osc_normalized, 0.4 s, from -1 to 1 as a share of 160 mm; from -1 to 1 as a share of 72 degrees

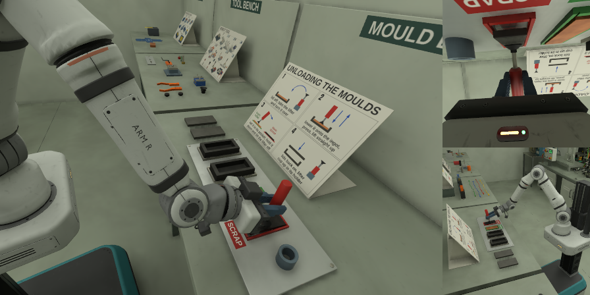R 563 -384 81, 91 -20 -36, 21 98 0, 23. Base. Camera 256 -567 452, 49 65 -58, 83 -54 9

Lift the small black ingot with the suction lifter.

[0.038, -0.009, -0.007, 0.016, 0.093, -0.002, 0.78, 0.000, 0.000, 0.000]
